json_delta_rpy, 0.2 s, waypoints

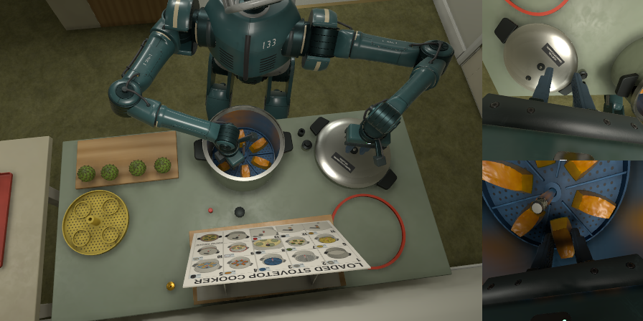R 393 -23 865, 0 0 -100, 72 70 0, 30. L 359 361 1020, 0 -1 -100, 1 -100 1, 32. Base. Camera 777 60 1962, -34 -4 -94, -13 99 1

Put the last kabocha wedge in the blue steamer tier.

{"right": {"position": {"x": -0.1, "y": -0.2, "z": -22.9}, "rotation": {"roll": 0.3, "pitch": -0.2, "yaw": 0.0}, "grip": 0.19}, "left": {"position": {"x": -0.1, "y": 0.0, "z": -0.2}}, "base": {"forward": 0.0, "left": 0.2, "turn_left": 0.0}}
